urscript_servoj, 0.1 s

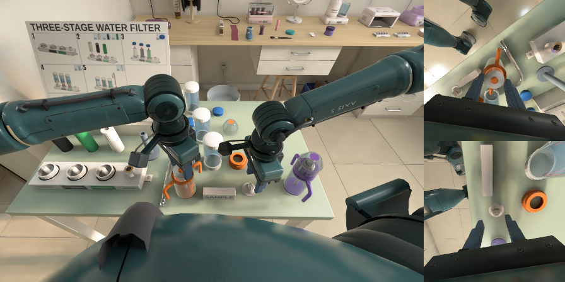R joints 102 56 -125 136 -103 69 -5, 298 -211 71, -2 -1 -100, 99 -10 -2, 46. L joints 83 11 -90 103 83 -90 25, 364 -32 120, -1 -1 -100, 92 39 -1, 44. Torso joints 413. Base. Head -19 50. Camera 103 -25 517, 61 -21 -76, -32 -95 0
servoj([1.7831, 0.9765, -2.1851, 2.3655, -1.7907, 1.1987, -0.0790]) # right
rq_move(148) # right
servoj([1.4438, 0.1943, -1.5716, 1.7988, 1.4501, -1.5682, 0.4354]) # left
rq_move(153) # left
set_torso([0.413])
set_base([0.000, 0.000, 0.0000])
set_head([-0.3254, 0.8675])

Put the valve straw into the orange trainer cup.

rq_move(124) # left
